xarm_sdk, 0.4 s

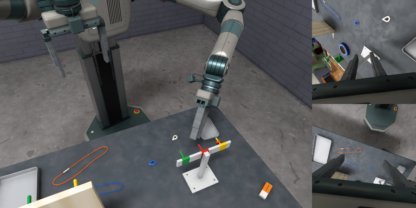R 476 -216 383, 0 0 -100, 0 100 0, 128. L 739 46 126, 36 -55 -75, -26 71 -65, 38. Camera 1052 -327 762, -59 38 -71, 54 84 0
right.set_servo_cartesian([475.8, -216.5, 383.2, 179.9, -0.1, 180.0])
right.set_gripper_position(850)
left.set_servo_cartesian([738.8, 46.0, 125.8, -139.2, 6.3, -154.4])
left.set_gripper_position(252)

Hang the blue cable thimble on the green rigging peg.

right.set_servo_cartesian([475.8, -216.5, 383.3, 180.0, -0.1, 180.0])
left.set_servo_cartesian([723.4, 12.6, 108.2, -140.2, -10.3, -141.2])
